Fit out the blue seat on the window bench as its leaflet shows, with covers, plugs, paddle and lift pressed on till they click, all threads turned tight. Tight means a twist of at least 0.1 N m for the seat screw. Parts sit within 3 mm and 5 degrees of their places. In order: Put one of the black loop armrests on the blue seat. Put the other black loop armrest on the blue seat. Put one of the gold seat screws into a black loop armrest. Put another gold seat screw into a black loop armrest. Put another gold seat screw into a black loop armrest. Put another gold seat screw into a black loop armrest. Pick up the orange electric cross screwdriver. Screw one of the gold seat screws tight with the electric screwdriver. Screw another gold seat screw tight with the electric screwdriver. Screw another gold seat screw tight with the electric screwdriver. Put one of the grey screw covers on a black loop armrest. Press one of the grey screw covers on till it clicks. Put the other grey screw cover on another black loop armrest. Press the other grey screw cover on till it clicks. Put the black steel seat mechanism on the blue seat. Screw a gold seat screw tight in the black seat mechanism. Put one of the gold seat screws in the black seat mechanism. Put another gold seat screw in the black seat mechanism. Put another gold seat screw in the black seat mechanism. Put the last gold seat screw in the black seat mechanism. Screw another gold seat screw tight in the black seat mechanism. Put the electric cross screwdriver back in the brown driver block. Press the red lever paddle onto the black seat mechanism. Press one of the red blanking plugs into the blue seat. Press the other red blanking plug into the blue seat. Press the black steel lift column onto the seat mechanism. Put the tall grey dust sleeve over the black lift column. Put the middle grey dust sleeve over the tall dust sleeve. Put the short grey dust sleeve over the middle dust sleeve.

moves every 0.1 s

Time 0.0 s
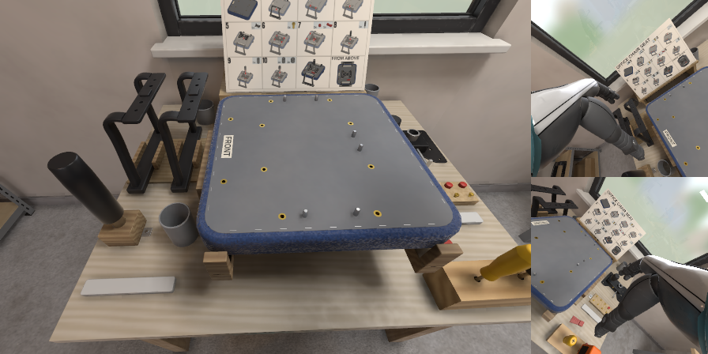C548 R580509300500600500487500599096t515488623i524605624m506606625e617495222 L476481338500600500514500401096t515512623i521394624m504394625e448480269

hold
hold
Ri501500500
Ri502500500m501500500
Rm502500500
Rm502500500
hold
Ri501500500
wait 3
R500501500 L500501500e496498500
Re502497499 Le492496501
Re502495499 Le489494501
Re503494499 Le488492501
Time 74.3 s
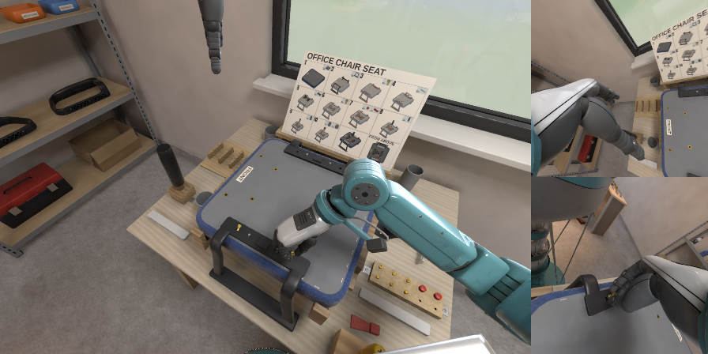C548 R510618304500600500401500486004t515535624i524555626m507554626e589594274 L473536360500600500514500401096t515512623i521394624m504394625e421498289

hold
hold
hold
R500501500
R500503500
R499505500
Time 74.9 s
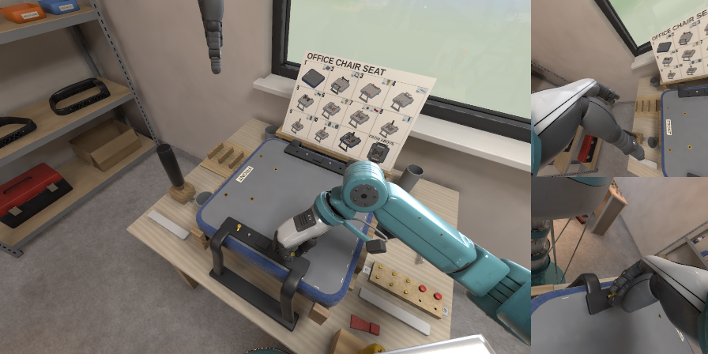C548 R510620304500600500401500486004t515535624i524555626m507554626e590594274 L473536360500600500514500401096t515512623i521394624m504394625e421498289

R499504500
R500502500
hold
hold
hold
R500502501
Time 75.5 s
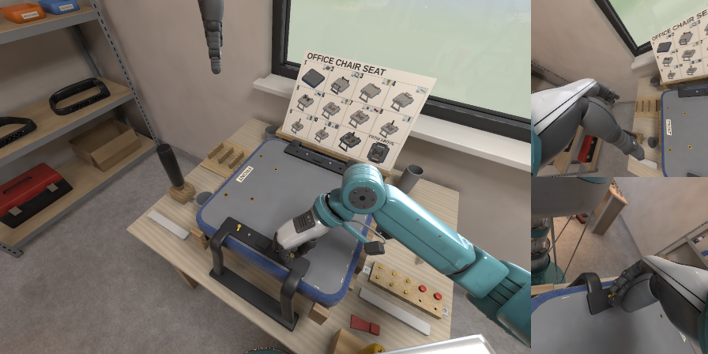C548 R510621304500600500401500486004t515535624i524555626m507554626e590594273 L473536360500600500514500401096t515512623i521394624m504394625e421498289

R500503501
R500504500
R500504500
hold
hold
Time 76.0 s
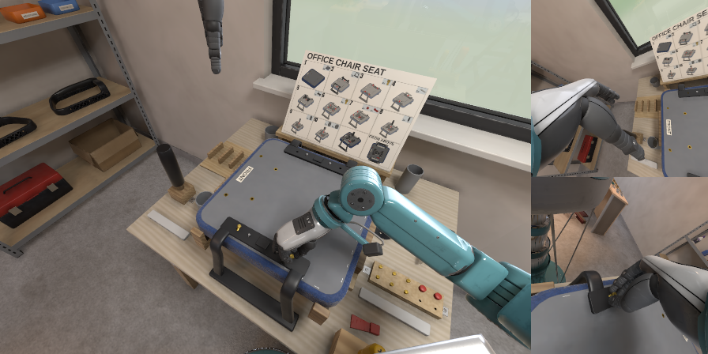C548 R510622305500600500401500486004t515535624i524555626m507554626e590594273 L473536360500600500514500401096t515512623i521394624m504394625e421498289

hold
R500502500
R500504500
R500504500
hold
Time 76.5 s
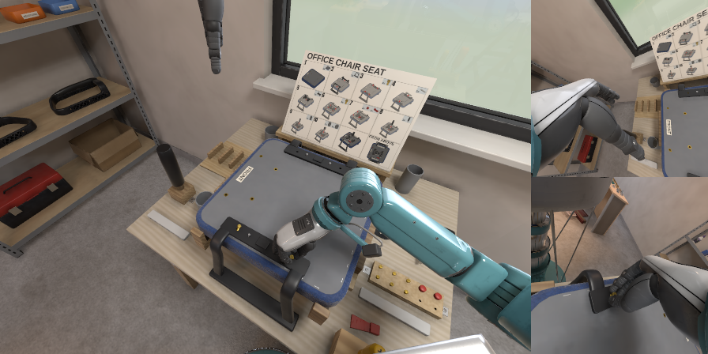C548 R510624305500600500401500486004t516536624i524555626m507553626e590595272 L473536360500600500514500401096t515512623i521394624m504394625e421498289

hold
hold
Rt501501500m499500500
Rt500501500i500499500m500500501
Rt500499500i500501500m500501500
Rt500498500i500502500m501502500
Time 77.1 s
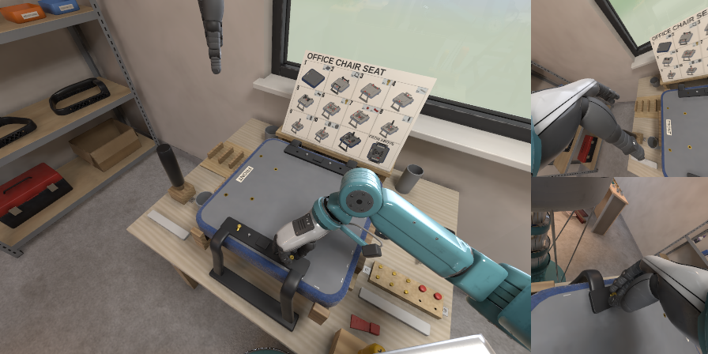C548 R510624305500600500401500486005t516535625i525555626m507554626e590595272 L473536360500600500514500401096t515512623i521394624m504394625e421498289

Rt500497500i500503500m500503500
Rt500497500i500503500m500503500
Rt500492500i500510500m500510500
Ri499510500m500511500
Rt500496500
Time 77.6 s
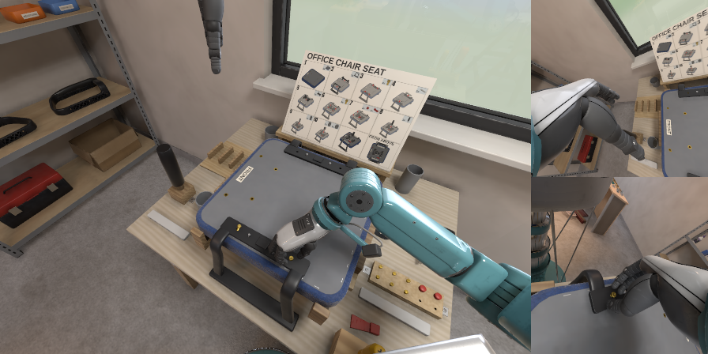C548 R510624305500600500401500486024t515527625i524566626m507566626e590595272 L473536360500600500514500401096t515512623i521394624m504394625e421498289

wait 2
Rm500500499
Ri500500499
hold
R500498500
R500495500
R500489500
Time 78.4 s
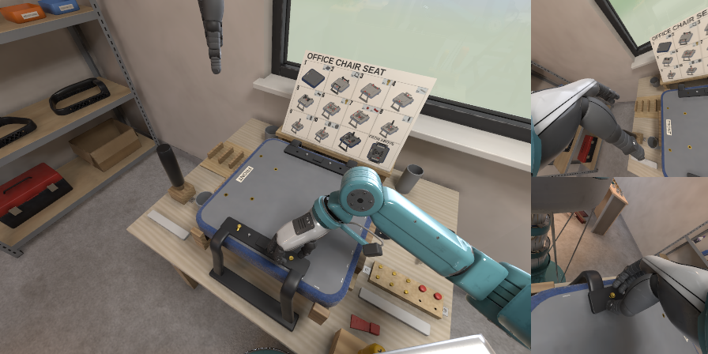C548 R510622304500600500401500486026t515526625i524567625m507567625e590594273 L473536360500600500514500401096t515512623i521394624m504394625e421498289

R500482500
R506475504500502500500
R517471509500507500500
R530473512500513500500
R541480513499516500500e531485485
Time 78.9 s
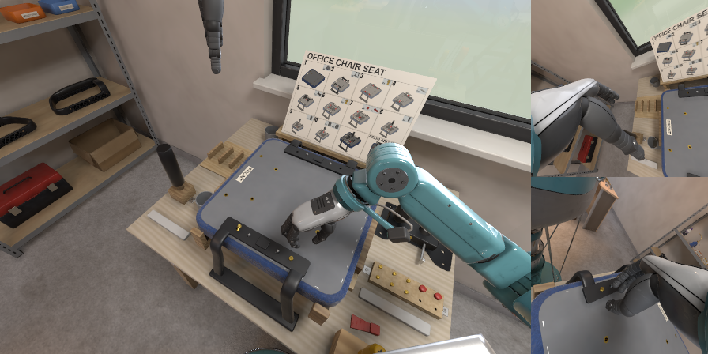C548 R519609308500600500400500499026t515526625i524568625m507567625e595589275 L473536360500600500514500401096t515512623i521394624m504394625e421498288

R548489510499518500500e536484474
R551498506500518500500
R551506502500518500500
R550513499500518500500
R549518497500519500500e527479451
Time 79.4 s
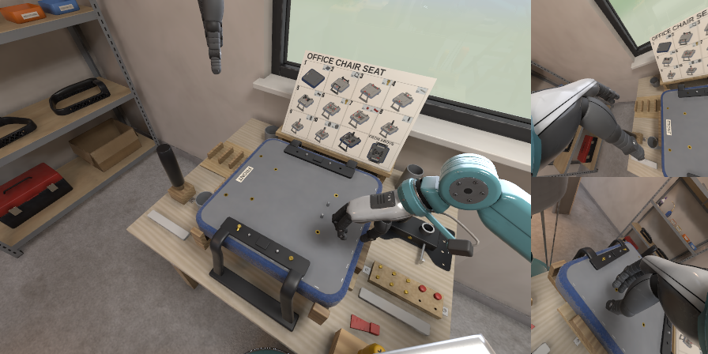C548 R545611310499600500405499532026t515526625i524568625m507567625e614579256 L473537360500600500513500401096t515512623i521394624m504394625e421498289

R547521495500519499500e516487450
R546524494500518499500e506495450
R545527493500518499500
R544530493500518499500
R543532493499519499500
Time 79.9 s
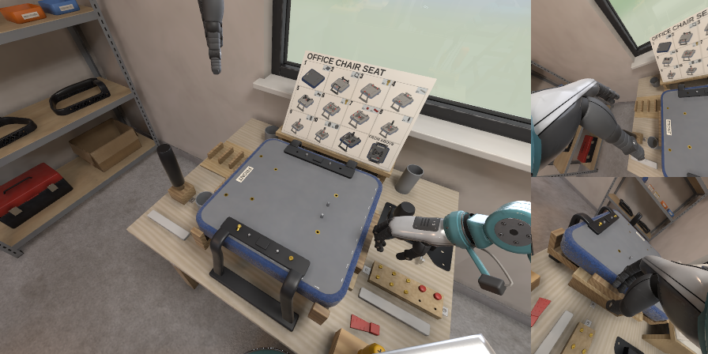C548 R569625307499600500421499562026t515526625i524568625m507567625e617576230 L473537360500600500513500401096t515512623i521394624m504394625e421498289

R542534494499519499500
R540535494500518499500
R539537496500518499500
R537538498500519500500
R535539500500519500500
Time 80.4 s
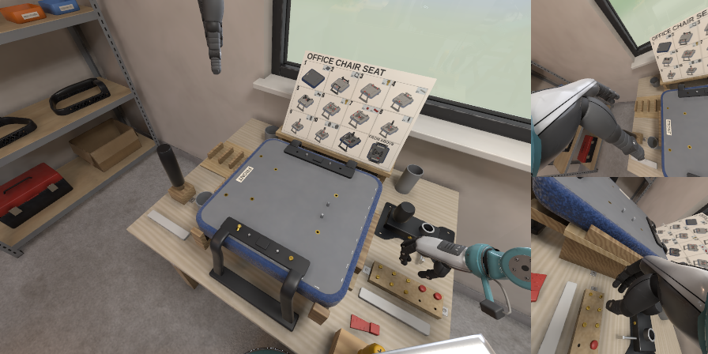C548 R590644305499600500447499585026t515526625i524568625m507567625e610581216 L473537360500600500514500401096t515512623i521394624m504394625e421498289

R533540502500518499500
R530540505500516499500
R524540506500514500500
R515535505500510500500
R506526503500505499500
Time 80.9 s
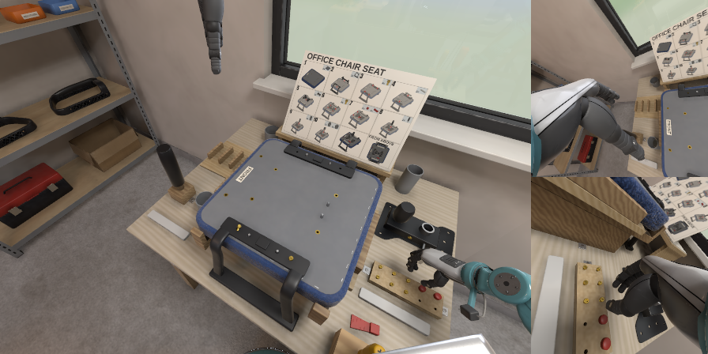C548 R602664306499600500469500595026t515526625i524568625m507567625e603589218 L473537360500600500514500401096t515512623i521394624m504394625e421498289

R501515501
hold
R500501500
hold
hold
R498506500t500504499i500499500m500498500
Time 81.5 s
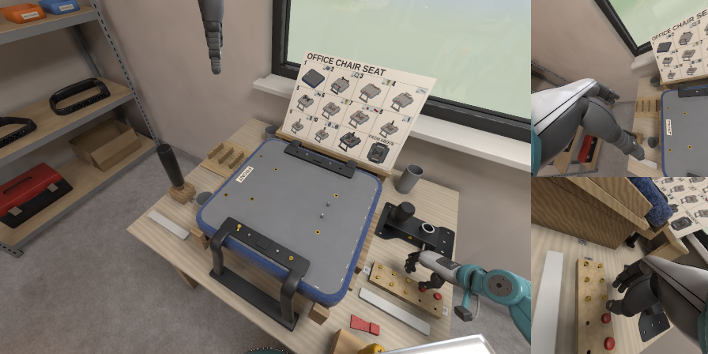C548 R602666307500600500469500595026t515526625i524568625m507567625e602591220 L473537360500600500514500401096t515512623i521394624m504394625e421498289

R496512499i500496500m500496500
R497516499t500503500
R499516500t499500500i500501500m499500500
R500513500t500502500i500501500m499500500
R500509500t499500500
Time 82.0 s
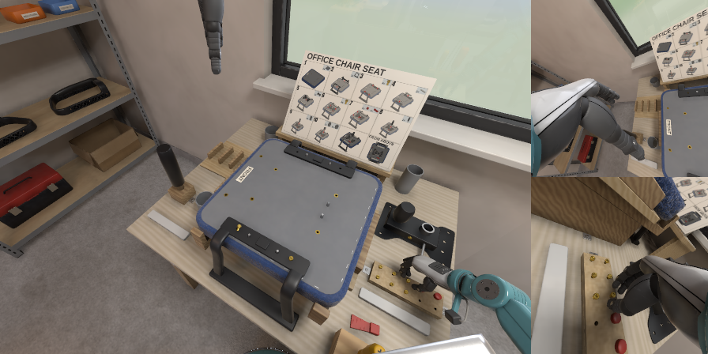C548 R601674306500600500469500595020t515530624i524566625m506564625e600593222 L473537360500600500514500401096t515512623i521394624m504394625e421498289

R500506500t500502500i500498500m500498500
R500504500
hold
R500501500t500499500i500501500m501500500
Ri500499500
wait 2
R500500500t500503500i500496500m500495500
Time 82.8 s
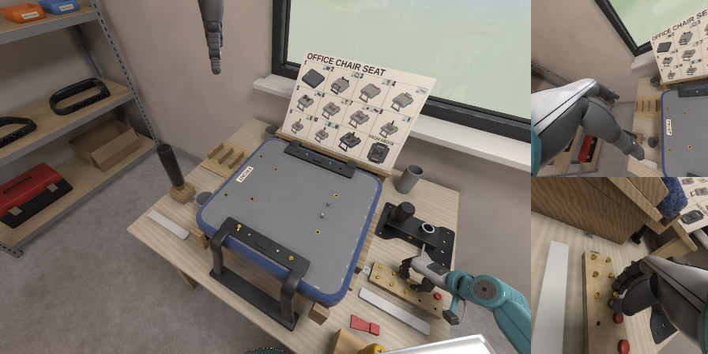C548 R601675307500600500469500595017t515531624i524563625m507563625e599594223 L473537360500600500514500401096t515512623i521394624m504394625e421498289

hold
Rt500504500i500496500m500495500
Rt500504500i500496500m500495500
Ri500496500m500495500
Rt500504500i500496500m500495500
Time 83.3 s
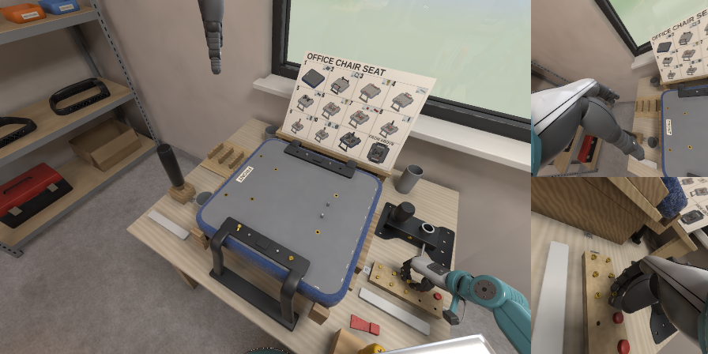C548 R601675307500600500469500595006t515535624i524557625m507555625e599594223 L473537360500600500514500401096t515512623i521394624m504394625e421498289

R500500500t500502500i500495500m500495500
Ri500499499m499499499
Rt500503499
hold
Rt500505499i499498500m500498500
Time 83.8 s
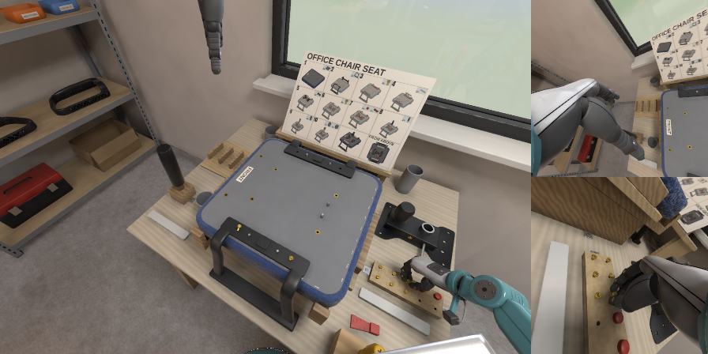C548 R601675307500600500469500595004t515536624i524557625m506553625e599594222 L473537360500600500514500401096t515512623i521394624m504394625e421498289

Rt500504499i499497500
R500498500
R500496500
R501493500e499500496
R500489500
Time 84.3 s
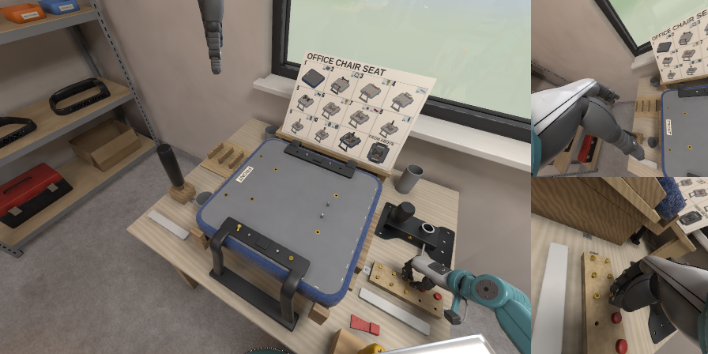C548 R601673307500600500469500595002t515537624i524556626m506552625e599594222 L473537360500600500514500401096t515512623i521394624m504394625e421498289

R499480501
R499469505
R498461513
R496457523500499500500
R494457529
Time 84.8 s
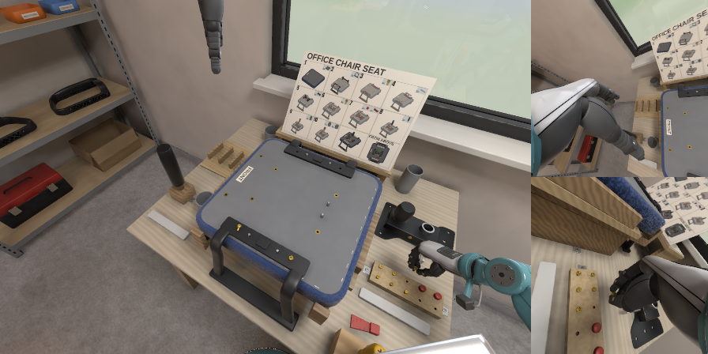C548 R600657312500600500469500595002t515537624i524556626m506552625e604590221 L473536360500600500514500401096t515512623i521394624m504394625e421498289

R493457531500499500500
R491458531
R489459532
R486460533
R483462534
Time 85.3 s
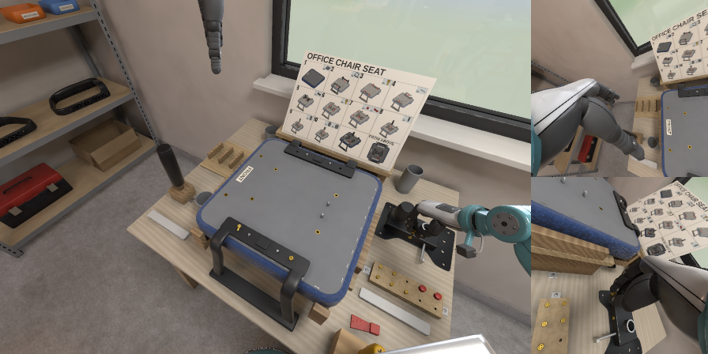C548 R595635328500600500468500595002t515537624i524556626m506552625e609587235 L473536360500600500514500401096t515512623i521394624m504394625e421498289

R481464534501499500500
R478466534e499498540
R475469535e494499543
R472472536
R469476536
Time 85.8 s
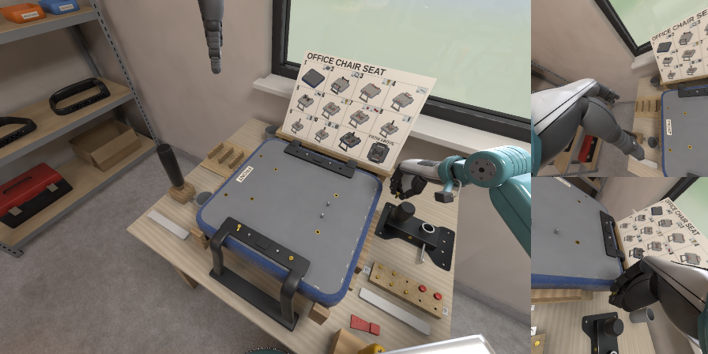C548 R583617347500600500467500594002t515537624i524556626m506552625e609585257 L473536360500600500514500401096t515512623i521394624m504394625e421498288

R466480536500501501500
R464485536
R462490535
R460496535501501500500
R461502534
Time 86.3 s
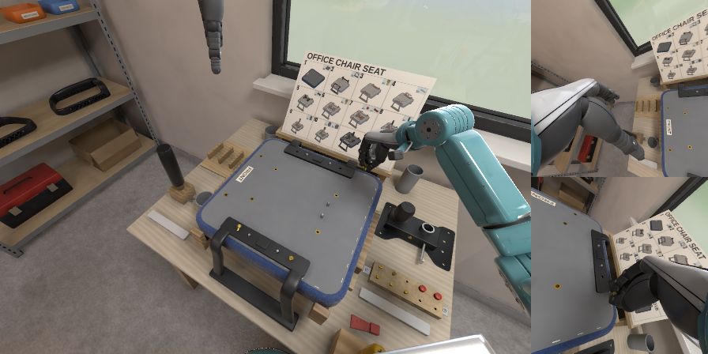C548 R564611366500600500469500595002t515537624i524556626m506552625e596586279 L473536360500600500514500401096t515512623i521394624m504394625e421498289

R469512529
R479519523
R490519513
R497515504
hold
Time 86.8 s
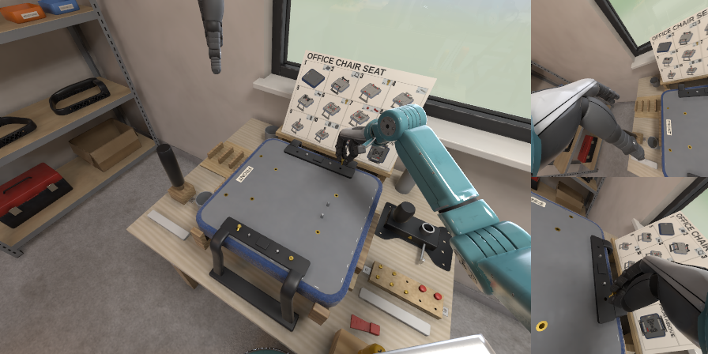C548 R554618376500600500469500595002t515537624i524556626m506552625e585586287 L473537360500600500514500401096t515512623i521394624m504394625e421498288

R501503499
hold
hold
hold
R500502500
R500505501
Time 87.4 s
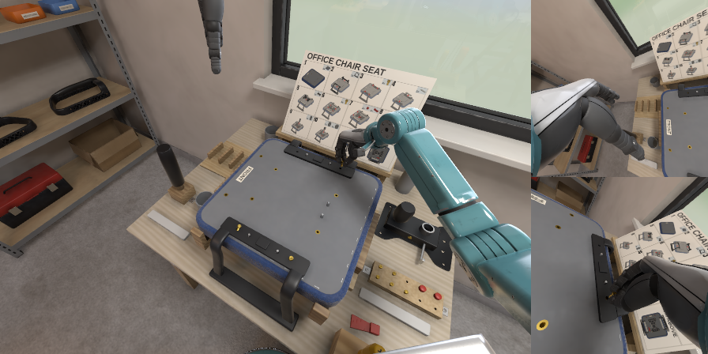C548 R555619376500600501469499595002t515537624i524556626m506552625e585587287 L473536360500600500514500401096t515512623i521394624m504394625e421498289

R499506501
R499505501
hold
hold
hold
R500502500
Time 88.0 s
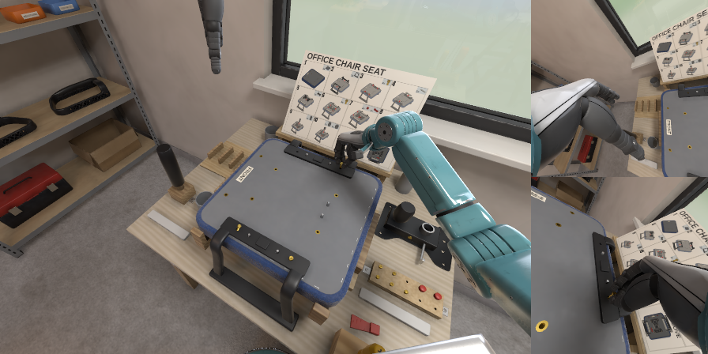C548 R554621376500600501469499595002t515537624i524556626m506552625e585587287 L473536360500600500514500401096t515512623i521394624m504394625e421498289

R500503500
R500504499
R501504499
hold
hold
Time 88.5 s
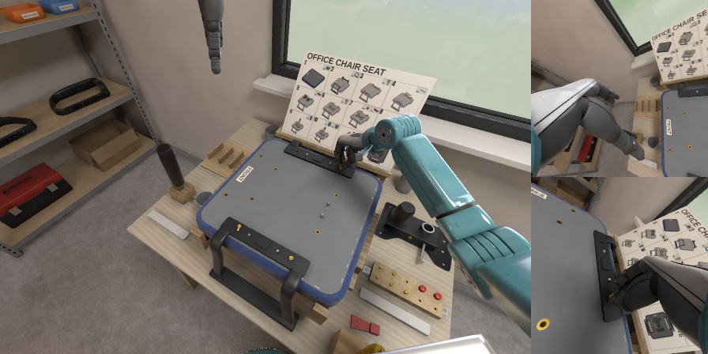C548 R555623376500600501469499595002t515537624i524556626m506552625e585588286 L473536360500600500514500401096t515512623i521394624m504394625e421498289

hold
R500502500
R500504500
R499504500
hold
hold
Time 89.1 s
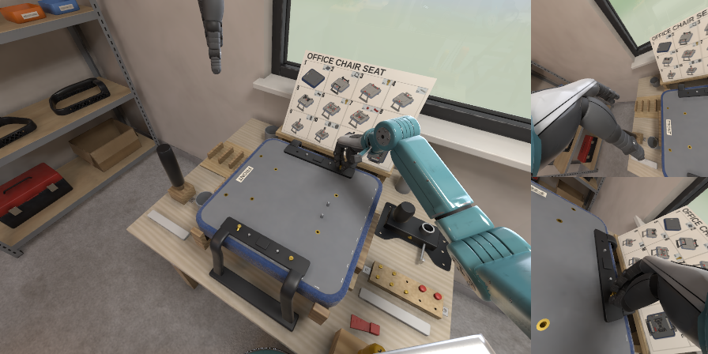C548 R554624376500600501469499595002t515537624i524556626m506552625e585588286 L473536360500600500514500401096t515512623i521394624m504394625e421498289

R500500500
hold
Rt500501500i500498500m501500500
Rt501500500i500499500m500499500
Rt500499500i500501500m500501500
Rt500498500i500502500m500502500
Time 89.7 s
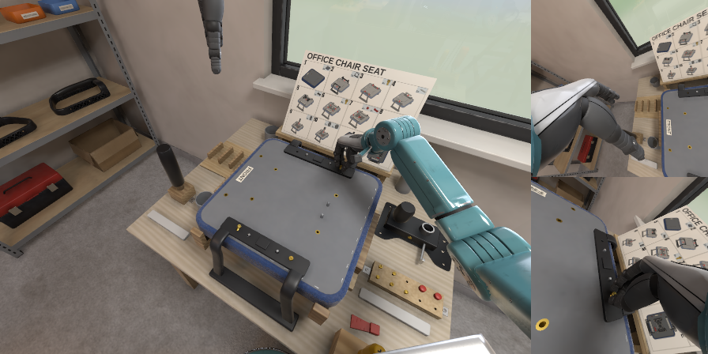C548 R555624376500600501469499595004t515536625i524557626m506553626e585588286 L473537360500600500514500401096t515512623i521394624m504394625e421498288

Rt500498500i500503500m500503500
Rt500497500i500503500m500503500
Rt500492500i500508500m500512500
Rt500492500i500508500m499516499
Rm500511500
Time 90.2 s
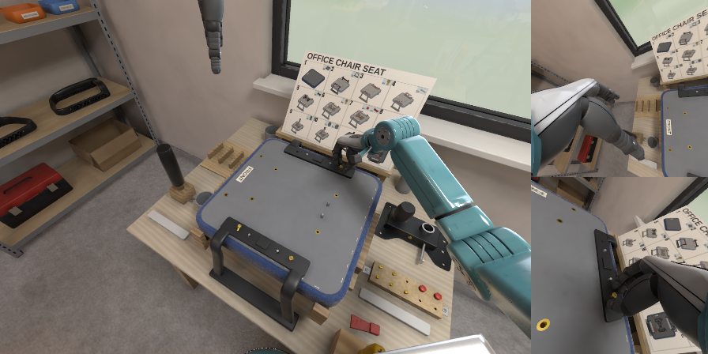C548 R554624376500600501469499595024t515528625i524566626m506567625e585588286 L473536360500600500514500401096t515512623i521394624m504394625e421498289

Rm500503500
Ri500501499
hold
R500498500
R500495500
R500489500
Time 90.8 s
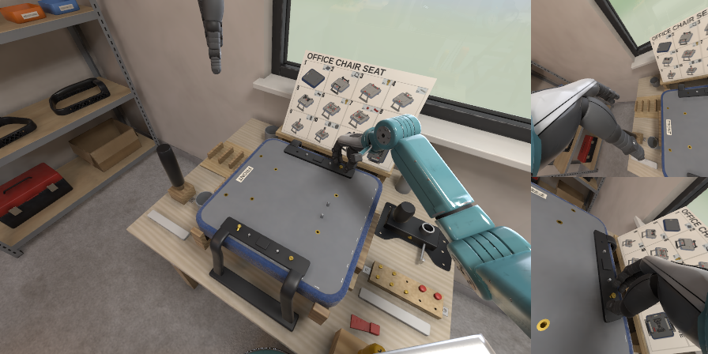C548 R554622376500600500469499595027t515526624i524567625m506568625e585588286 L473536360500600500514500401096t515512623i521394624m504394625e421498289

R500481500
R506476494500499500500
R516475483500496500500
R525481470499493500500
R529490461499491500500
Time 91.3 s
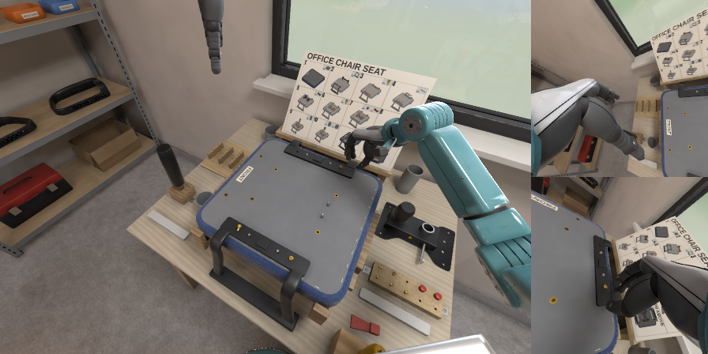C548 R562612367500600500462500593027t515526624i524567625m506568625e593586282 L473536360500600500514500401096t515512623i521394624m504394625e421498289

R529500456499490500500
R528507454500489500500e532499457
R526512454500489500500
R524516454499490500500
R523519455499490500500
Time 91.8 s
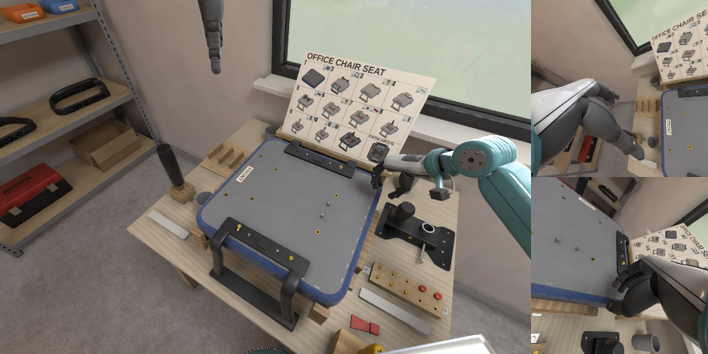C548 R575617343500600501446499584027t515526624i524567625m506568625e609584260 L473537360500600500513500401096t515512623i521394624m504394625e421498289

R522522455499490500500
R521524456499490500500e509497456
R520526457499490500500e504499458
R520529459499490500500e501500461
R519532460499490500500
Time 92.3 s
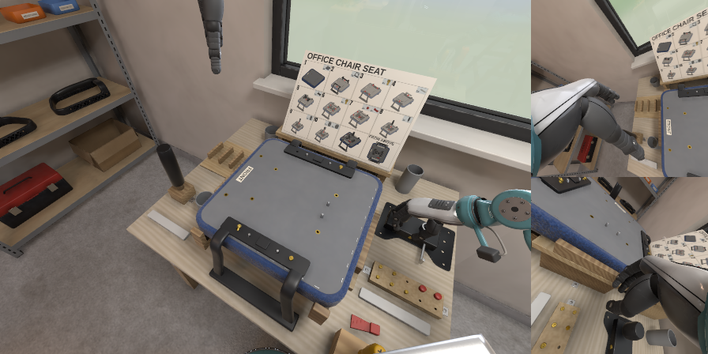C548 R586630320500600500431499573027t515526624i524567625m506568625e613582236 L473536360500600500514500401096t515512623i521394624m504394625e421498289

R518534462499490499500
R518536464500490499500
R517539467500490500500
R517542471499490500500
R515544477499491499500
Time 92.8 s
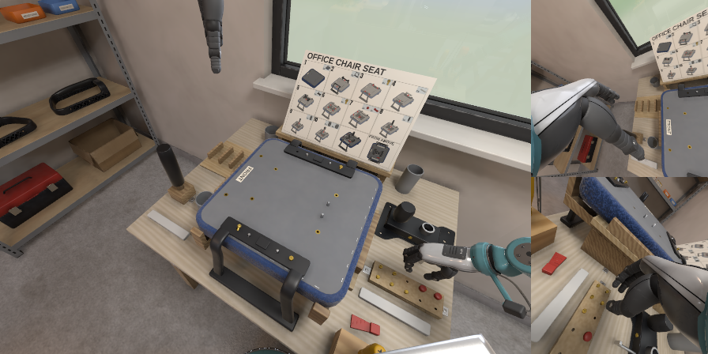C548 R595650303500600500419500559027t515526624i524567625m506568625e610583224 L473536360500600500514500401096t515512623i521394624m504394625e421498289

R513544483500492499500
R508537489500494500500
R504527495
R501515499
R500506500500500499500
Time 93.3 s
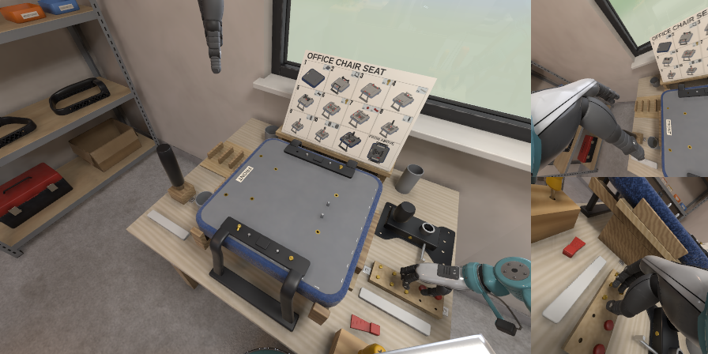C548 R598665299500600500416500554027t515526624i524567625m506568625e607588226 L473536360500600500514500401096t515512623i521394624m504394625e421498288

hold
hold
hold
R499506501t500503500i500498500m500497500
R497513501t500504500i500496500m500495500
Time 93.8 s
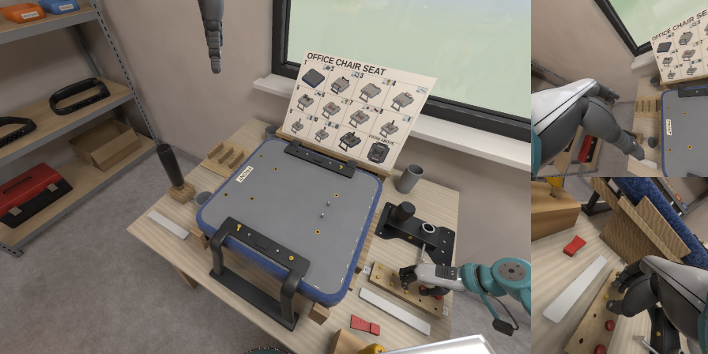C548 R597667299500600500416500554024t515527625i524566625m506566625e606589226 L473536360500600500514500401096t515512623i521394624m504394625e421498289

R498517501t500504500m500496500
R499517501500499500500t500504499i499500500m500499499
R500514500t500501500i500499500m500499500
R500509500t500502499m500498500
R500506500i500499500
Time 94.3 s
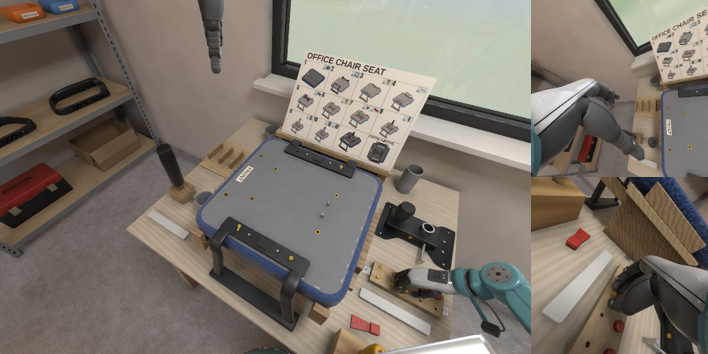C548 R597674299500600500415500553016t515532624i524564625m506562625e603592229 L473536360500600500514500401096t515512623i521394624m504394625e421498288

R500504500t500499500m500501500
R500503500m500501500
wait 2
Rt500501500m500499500
R500500500
hold
Rt500501500
Rt500501500i500499500
hold
Rt500501500m500499500
hold
Rt500501500
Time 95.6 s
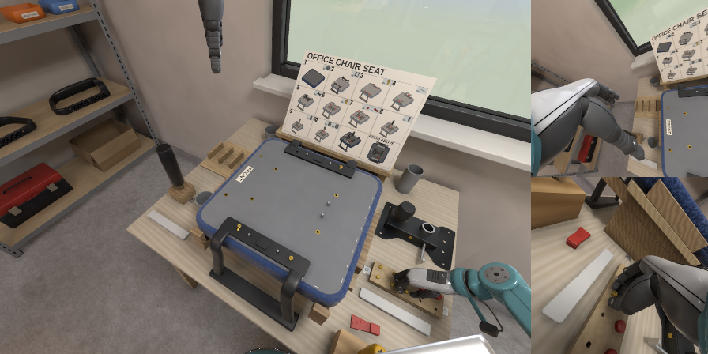C548 R597675299500600500415500553013t516533624i523562625m506561625e603593230 L473536360500600500514500401096t515512623i521394624m504394625e421498288

hold
Rt500501500i500499500
Rm500499500
hold
Rt500501500
hold
Ri500499500
Rm500499500
Rt500501500
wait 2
Ri500499500m500499500
Rt500501500
hold
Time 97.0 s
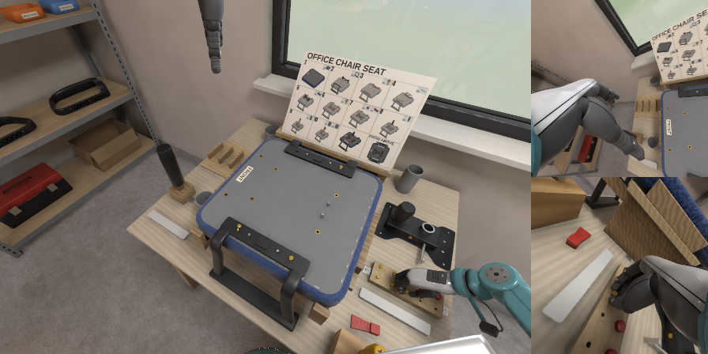C548 R597675299500600500415500553009t516535624i523560625m506558625e603593230 L473536360500600500514500401096t515512623i521394624m504394625e421498288

hold
Rt500501500i500499500
Rm500499500
hold
Rt499501500
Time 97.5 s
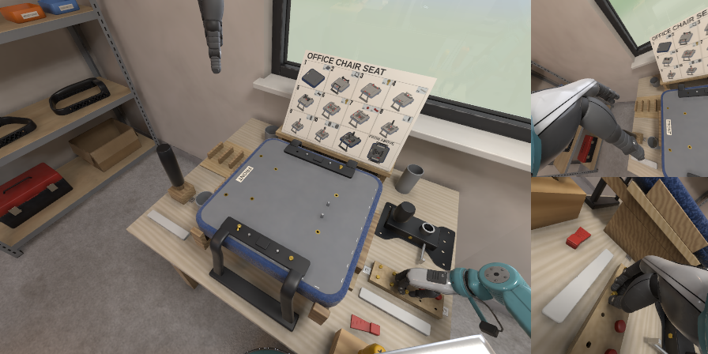C548 R597675299500600500415500553007t516536624i523559625m506557625e603593230 L473536360500600500514500401096t515512623i521394624m504394625e421498288

Ri500499500
hold
Rt500501500m500499500
hold
Rt500502500i500499500
Rm500499500
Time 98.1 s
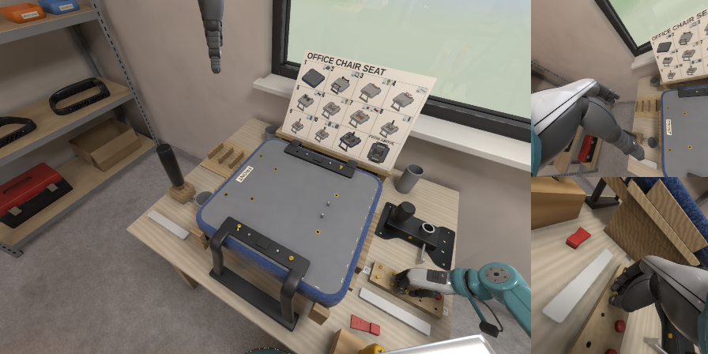C548 R597675299500600500415500553006t515537624i524558625m506557625e603593230 L473536360500600500514500401096t515512623i521394624m504394625e421498289

hold
Rt500502499i500498500m500499500
Rm500499500
Rt500502499
hold
Rm500499499
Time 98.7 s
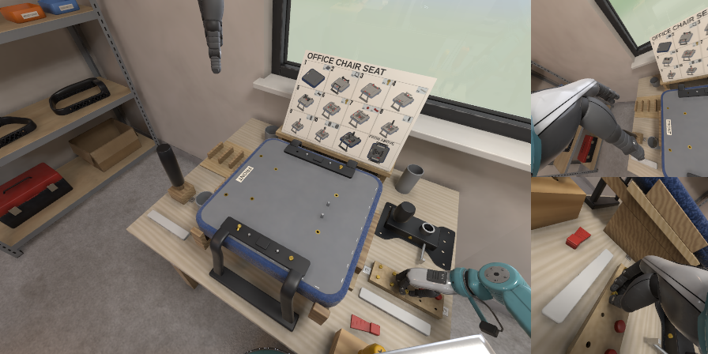C548 R597675299500600500415500553004t515537624i524558626m506556625e603593230 L473536360500600500514500401096t515512623i521394624m504394625e421498288

hold
hold
hold
hold
R500499500
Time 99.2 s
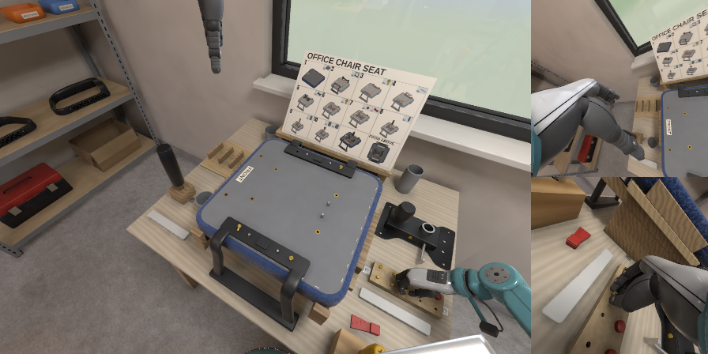C548 R597675299500600500415500553004t515537624i524558626m506555625e603593230 L473536360500600500514500401096t515512623i521394624m504394625e421498288

R500497500
R500494500
R500490500
R500481501
R499471503500502500500
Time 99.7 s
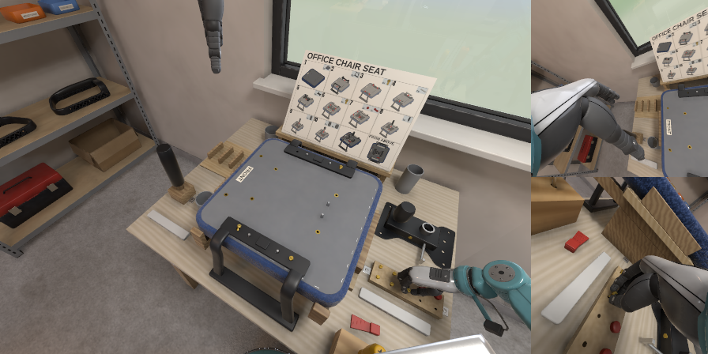C548 R597670299500600500415500553004t515537624i524558626m506555625e605591228 L473536360500600500514500401096t515512623i521394624m504394625e421498288

R495462511500506500500
R491456519500510500500
R488453525500513500500
R486454527500514501500
R484456529500513501500
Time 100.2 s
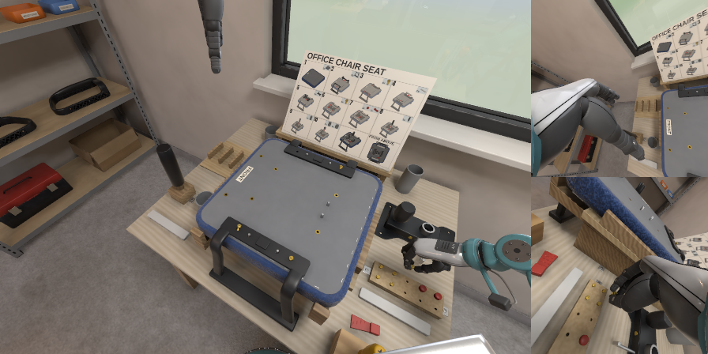C548 R592647309501600500426501567004t515537624i524558626m506555625e610585226 L473536360500600500514500401096t515512623i521394624m504394625e421498288

R483457531500513501500
R481459533500513500500
R480461534500513500500
R478464535500513501500e499504533
R477466537500513501500e495505538
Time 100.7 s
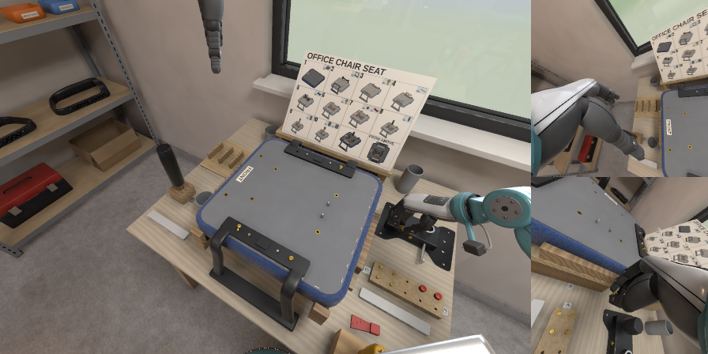C548 R582626327500600499444501583004t515537624i524558626m506555625e612584239 L473536360500600500514500401096t515512623i521394624m504394625e421498288

R475468538501512500500e493504543
R473470539501512500500e489504546
R472474540500512501500e483505549
R471477541500511501500e476505550
R469481542501511500500
